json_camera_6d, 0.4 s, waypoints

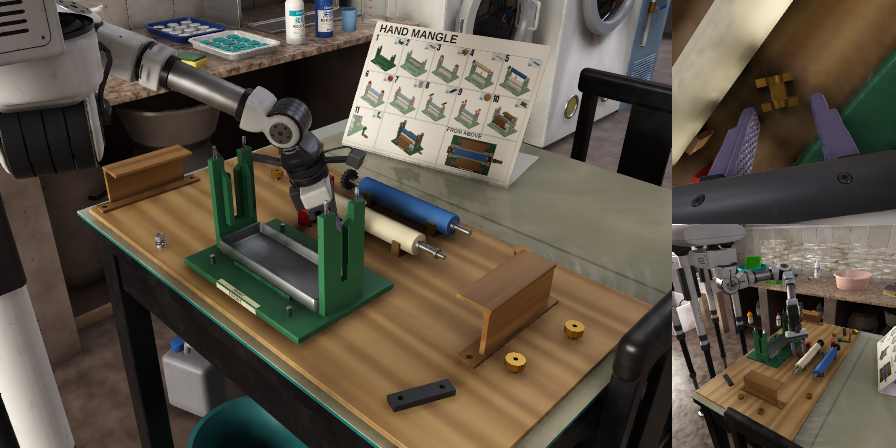R 3 19 1147, 36 80 48, 7 49 -87, 46. Base. Camera 609, 0 -87 -49
{"arm": {"position": [0.003, 0.019, 1.147], "rotation": [0.930, -0.349, -0.115, 0.075, 0.487, -0.870], "gripper": 0.046}, "base": [0.000, 0.000, 0.000]}

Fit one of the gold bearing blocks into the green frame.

{"arm": {"position": [0.003, 0.019, 1.147], "rotation": [0.930, -0.349, -0.115, 0.075, 0.487, -0.870], "gripper": 0.000}, "base": [0.000, 0.000, 0.000]}
